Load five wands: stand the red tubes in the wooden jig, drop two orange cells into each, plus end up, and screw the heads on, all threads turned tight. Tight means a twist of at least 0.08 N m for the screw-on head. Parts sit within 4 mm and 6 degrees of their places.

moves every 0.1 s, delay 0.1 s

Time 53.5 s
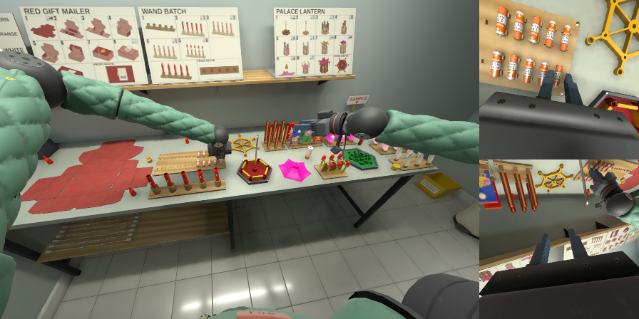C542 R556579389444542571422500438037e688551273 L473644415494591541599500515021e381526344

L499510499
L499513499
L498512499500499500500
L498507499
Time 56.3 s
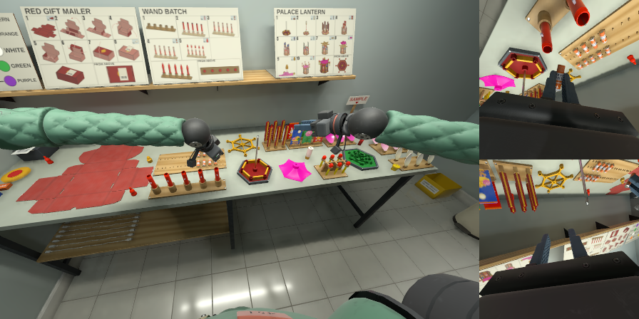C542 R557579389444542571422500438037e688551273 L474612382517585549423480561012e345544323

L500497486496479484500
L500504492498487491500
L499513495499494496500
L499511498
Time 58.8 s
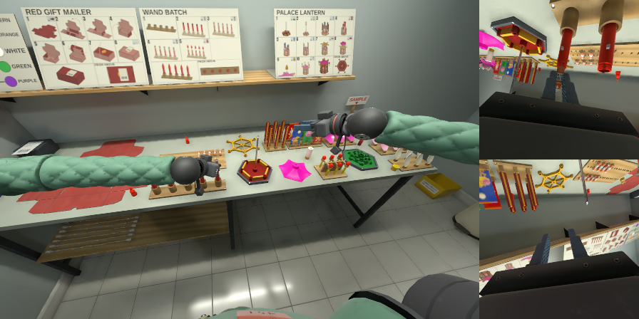C542 R557579389444542571422500438037e688551273 L474620376530558576407501537012e335571312

L499501496514500495500
hold
hold
hold
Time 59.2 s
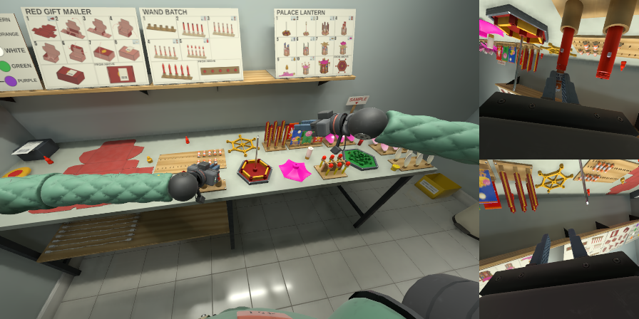C542 R557579389444542571422500438037e688551273 L474620375534542584407500537012e333582306

L499499499500500500510
L499499499500500500509
hold
hold
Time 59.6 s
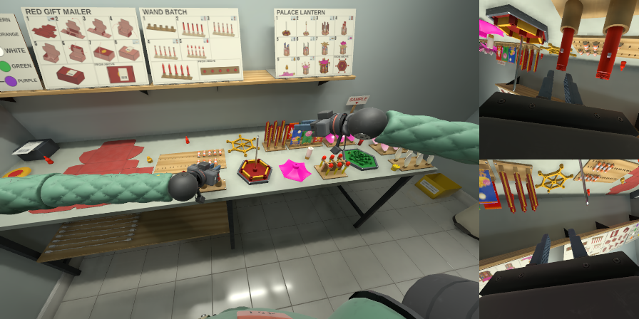C542 R557579389444542571422500438037e688551273 L474620375533542584407500537021e333582306

hold
hold
L499497498
L499490498
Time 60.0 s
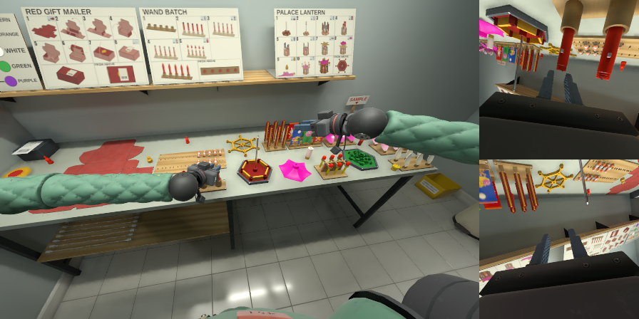C542 R557579389444542571422500438037e688551273 L474620375533543584407500537021e333582306

L499483500
L499482504496500499500
L499487510491500499500e503476510
L499500522482498500500
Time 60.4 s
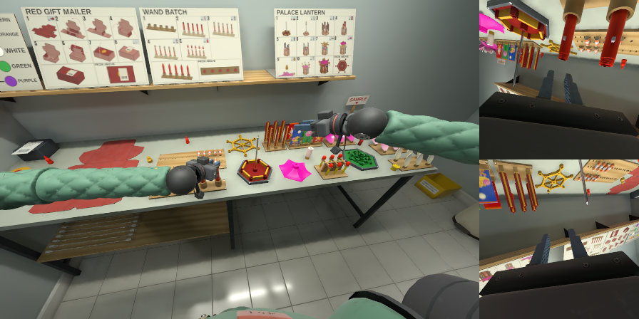C542 R557579389444542571422500438037e688551274 L474615376534546582407502537021e332578307

L498511532474497501500
L498516536469496501500
L497517537468495501500
L497517537467494502500e530486532
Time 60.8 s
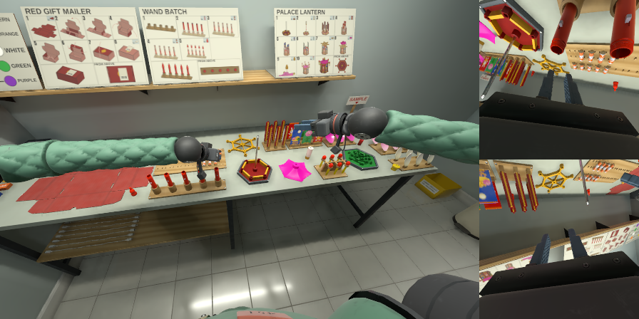C542 R557579389444542571422500438037e688551273 L473620390529574561405514529021e337566315

L497517539464493503500e538489537
L497516541463492504500
L497516541462491506500
L498515540463491507500
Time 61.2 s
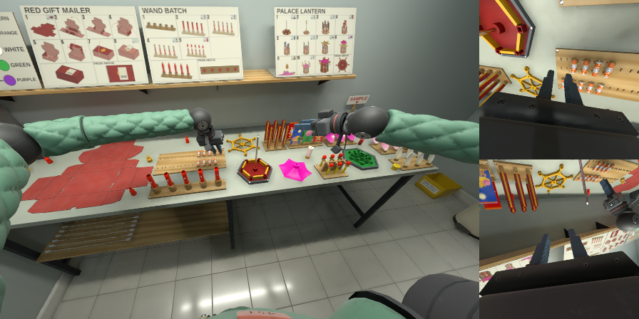C542 R557578389444542571422500438037e688551273 L472627408520596518402519509021e352559329

L498513537466492507500
L497511534469492508500
L497512530474493508500
L497517525482496507500e564515525
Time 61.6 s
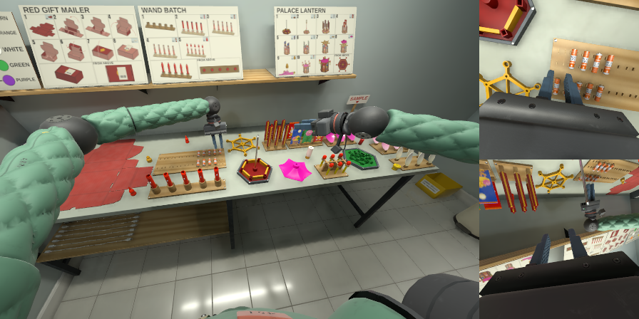C542 R556578388444542571422500438037e688551272 L472633424510595471401507491021e378562345

L496522519489498505500e551515516
L496521512e535515510
L497518506e522514506
hold
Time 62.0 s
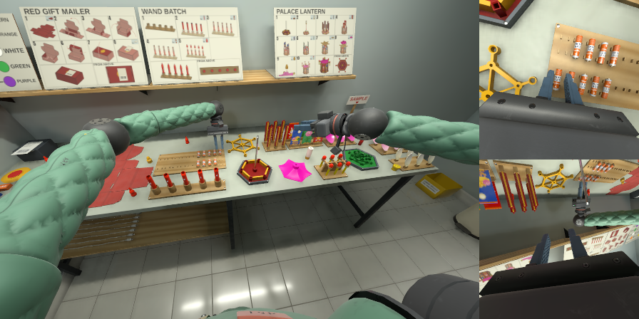C542 R556579388444542571422500438037e687550272 L471642432506590457401501487021e396568351

L499501500
L499499499
hold
hold
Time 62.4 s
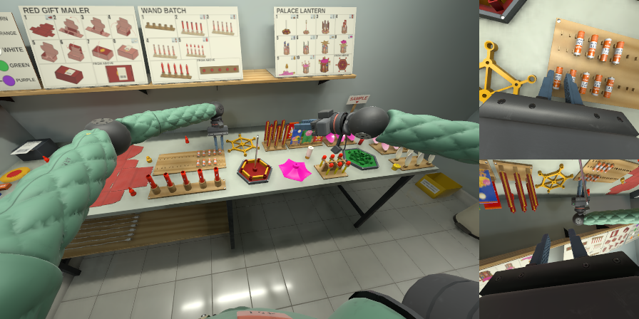C542 R556578388444542571422500438037e688551272 L471643432506591458401500487021e397568352

L499505499
L499511499
L499514499500499500500
L499512499
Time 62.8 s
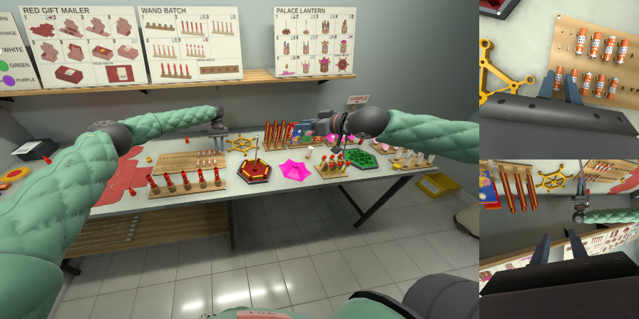C542 R556578388444542571422500438037e688551273 L471647433505591458401500487021e397570352

L499507499
L499501499500500500479
L499499499
hold
